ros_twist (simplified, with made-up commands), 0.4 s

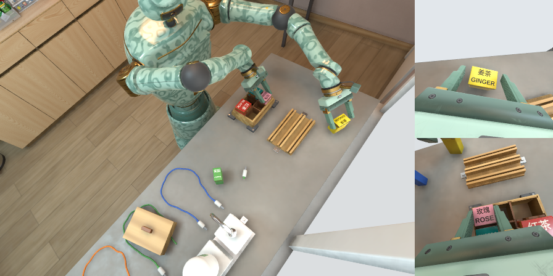R 504 109 72, 64 -1 -77, 0 -100 1, 43. L 810 182 64, 67 -24 -70, -34 -94 0, 80. Base. Camera 792 -409 870, -40 23 -89, 74 65 -17

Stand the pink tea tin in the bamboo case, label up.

right_twist: {linear: {x: 0.002, y: 0.000, z: -0.002}, angular: {x: 0.00, y: 0.00, z: 0.00}}
right_gripper: {position: 0.076}
left_twist: {linear: {x: 0.000, y: 0.000, z: 0.000}, angular: {x: 0.00, y: 0.00, z: 0.00}}
left_gripper: {position: 0.050}
cmd_vel: {linear: {x: 0.000, y: 0.000}, angular: {z: 0.000}}
